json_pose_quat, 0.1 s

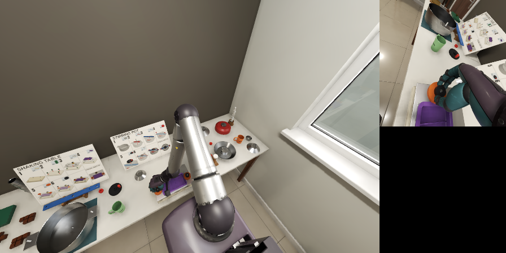R 372 169 113, -1 3 -100, 40 92 2, 22, tips 16 28 125, 24 64 126, 6 65 125, -10 43 56, -22 42 51. Base. Camera 15 117 988, 63 -32 -71, -46 -89 0
{"arm": {"position": [0.372, 0.169, 0.113], "rotation": [0.009, -0.202, -0.979, -0.012], "gripper": 0.022, "thumb": [0.016, 0.028, 0.125], "index": [0.024, 0.064, 0.126], "middle": [0.006, 0.065, 0.125], "ring": [-0.010, 0.043, 0.056], "little": [-0.022, 0.042, 0.051]}, "base": [0.000, 0.000, 0.000]}

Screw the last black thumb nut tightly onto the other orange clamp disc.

{"arm": {"position": [0.372, 0.168, 0.113], "rotation": [0.010, -0.160, -0.987, -0.011], "gripper": 0.026, "thumb": [0.016, 0.025, 0.125], "index": [0.024, 0.067, 0.126], "middle": [0.007, 0.068, 0.125], "ring": [-0.010, 0.042, 0.056]}}
